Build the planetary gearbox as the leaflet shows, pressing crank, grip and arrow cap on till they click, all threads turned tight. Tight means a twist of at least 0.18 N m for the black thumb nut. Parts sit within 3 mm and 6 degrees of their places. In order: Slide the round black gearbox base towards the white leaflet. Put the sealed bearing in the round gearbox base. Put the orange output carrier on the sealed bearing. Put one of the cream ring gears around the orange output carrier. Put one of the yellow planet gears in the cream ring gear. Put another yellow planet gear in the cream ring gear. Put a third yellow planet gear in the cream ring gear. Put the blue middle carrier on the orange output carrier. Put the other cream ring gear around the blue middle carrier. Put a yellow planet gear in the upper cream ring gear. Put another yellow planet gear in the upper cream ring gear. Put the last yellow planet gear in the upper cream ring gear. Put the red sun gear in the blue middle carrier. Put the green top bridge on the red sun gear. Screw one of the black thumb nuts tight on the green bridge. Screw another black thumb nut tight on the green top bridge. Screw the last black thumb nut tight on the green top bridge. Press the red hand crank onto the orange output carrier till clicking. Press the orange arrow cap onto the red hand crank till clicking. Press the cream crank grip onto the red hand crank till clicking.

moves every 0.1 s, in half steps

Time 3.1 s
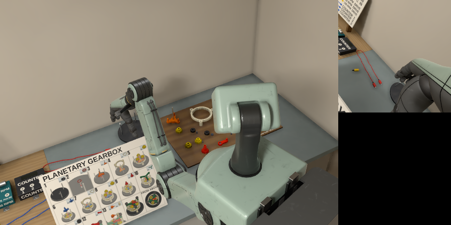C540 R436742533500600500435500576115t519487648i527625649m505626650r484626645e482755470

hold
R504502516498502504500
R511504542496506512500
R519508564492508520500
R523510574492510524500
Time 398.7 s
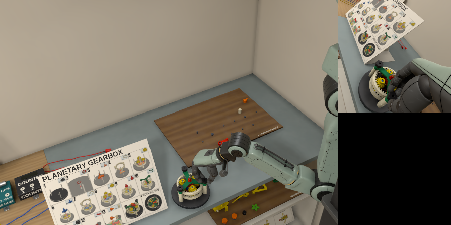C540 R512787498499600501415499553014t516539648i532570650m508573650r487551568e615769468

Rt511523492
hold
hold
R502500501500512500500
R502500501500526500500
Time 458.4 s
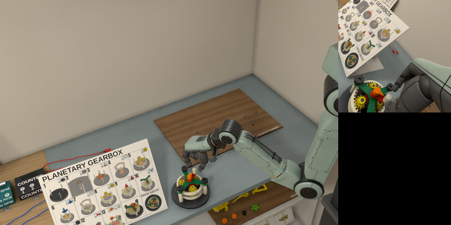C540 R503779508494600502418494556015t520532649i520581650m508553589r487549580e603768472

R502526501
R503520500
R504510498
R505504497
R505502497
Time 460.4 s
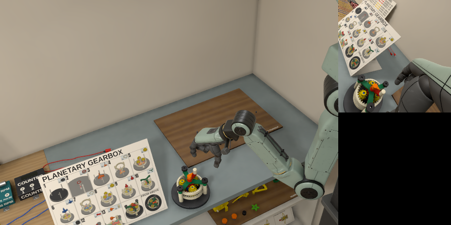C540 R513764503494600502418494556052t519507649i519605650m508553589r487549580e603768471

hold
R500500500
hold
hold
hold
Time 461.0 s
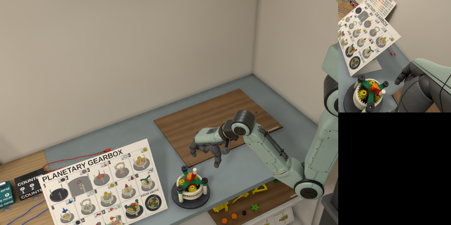C540 R513764503494600502418494556053t519507649i519605650m508553589r487549580e603768471

done
